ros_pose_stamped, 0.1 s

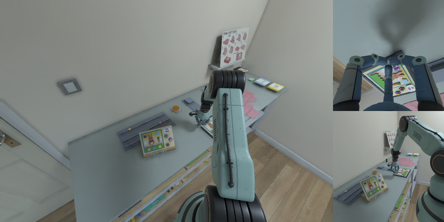R 408 -399 46, -1 0 -100, 50 -87 -1, 7, tips 0 -12 132, 9 6 133, -11 6 133. Base. Camera 38 164 769, 60 -41 -68, -56 -83 0
pose: {position: {x: 0.4076, y: -0.3995, z: 0.0464}, orientation: {x: -0.966, y: -0.260, z: 0.004, w: 0.002}}
gripper: {position: 0.0073}
thumb: {thumb_x: 0.0000, thumb_y: -0.0117, thumb_z: 0.1323}
index: {index_x: 0.0094, index_y: 0.0057, index_z: 0.1331}
middle: {middle_x: -0.0106, middle_y: 0.0062, middle_z: 0.1328}
base: {forward: 0.0000, left: 0.0000, turn_left: 0.000}

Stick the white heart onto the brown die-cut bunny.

pose: {position: {x: 0.3775, y: -0.4493, z: 0.0464}, orientation: {x: -0.966, y: -0.259, z: 0.006, w: 0.000}}
gripper: {position: 0.0000}
thumb: {thumb_x: 0.0000, thumb_y: -0.0059, thumb_z: 0.1285}
index: {index_x: 0.0014, index_y: 0.0015, index_z: 0.1270}
middle: {middle_x: -0.0017, middle_y: 0.0021, middle_z: 0.1268}
